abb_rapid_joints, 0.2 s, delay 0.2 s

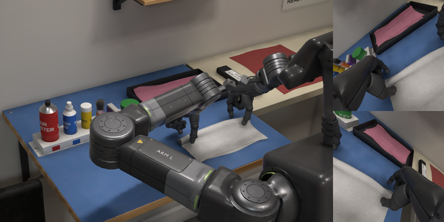R joints 123 48 -105 116 69 -68 75, 543 -158 22, -6 8 -100, 100 1 -6, 26, tips 15 18 124, 15 75 126, 6 44 74, -10 40 66, -21 39 60. L joints 110 28 -90 109 63 -82 84, 543 34 23, -6 -8 -99, -100 0 6, 26, tips 15 -19 124, 15 -75 125, 7 -44 74, -10 -41 66, -21 -39 59. Torso joints 126. Base. Camera -438 806 880, 69 -49 -53, -55 -83 5
T_ROB_R: MoveAbsJ [122.5,48.3,-104.8,116.2,68.6,-67.8,75.0], vmax, fine, tool0;
T_ROB_R: g_MoveTo 26.3;
T_ROB_R: Set_thumb [14.8,18.2,124.1];
T_ROB_R: Set_index [15.3,75.1,125.7];
T_ROB_R: Set_middle [6.2,44.0,74.2];
T_ROB_R: Set_ring [-9.7,40.2,65.7];
T_ROB_R: Set_little [-21.4,38.9,59.8];
T_ROB_L: MoveAbsJ [110.3,28.3,-89.7,109.0,62.8,-82.2,84.3], vmax, fine, tool0;
T_ROB_L: g_MoveTo 25.9;
T_ROB_L: Set_thumb [15.1,-18.6,124.1];
T_ROB_L: Set_index [15.2,-75.1,125.1];
T_ROB_L: Set_middle [6.5,-44.0,73.9];
T_ROB_L: Set_ring [-10.1,-40.6,66.3];
T_ROB_L: Set_little [-21.1,-39.4,59.1];
Set_torso [126.0];
Set_base [0.0,0.0,0.0];

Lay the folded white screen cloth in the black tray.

T_ROB_R: MoveAbsJ [121.6,48.3,-105.2,116.4,67.4,-67.3,75.6], vmax, fine, tool0;
T_ROB_R: g_MoveTo 26.5;
T_ROB_R: Set_thumb [14.9,18.5,124.1];
T_ROB_R: Set_index [15.2,75.1,125.6];
T_ROB_R: Set_middle [6.2,44.0,74.3];
T_ROB_R: Set_ring [-9.7,40.1,65.6];
T_ROB_R: Set_little [-21.3,39.1,60.0];
T_ROB_L: MoveAbsJ [109.4,28.3,-90.1,108.9,61.8,-81.7,84.5], vmax, fine, tool0;
T_ROB_L: Set_thumb [15.3,-18.8,124.1];
T_ROB_L: Set_index [15.3,-75.1,125.1];
T_ROB_L: Set_middle [6.5,-44.2,74.0];
T_ROB_L: Set_ring [-10.1,-40.7,65.8];
T_ROB_L: Set_little [-20.8,-39.5,59.3];
